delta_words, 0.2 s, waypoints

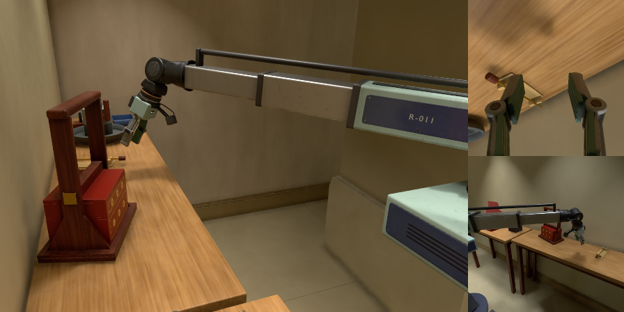R -308 316 1074, -45 89 -1, -29 -16 -95, 46. Camera 440, 0 32 95, 100 -1 0

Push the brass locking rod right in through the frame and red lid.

R left 18 down 9 away 62 tipaway 5 ccw 12 tipleft 2
